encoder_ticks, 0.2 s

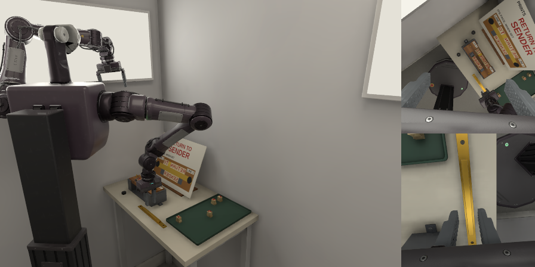R joints 58 77 -114 130 -46 -39 85, 202 -265 81, 0 0 -100, -70 71 0, 28. L joints 165 0 -131 88 -38 68 -165, 452 -43 612, 13 -9 -99, 9 -99 10, 110. Torso joints 870. Base. Camera -884 -577 738, 96 6 -28, 6 -100 -1
2707,2918,747,3531,1528,1604,3015,28,3923,2043,558,3045,1613,2826,176,110,870,0,0,2048

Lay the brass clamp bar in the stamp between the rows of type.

2703,2901,727,3508,1560,1602,3000,28,3923,2042,559,3045,1612,2826,176,110,870,0,0,2048
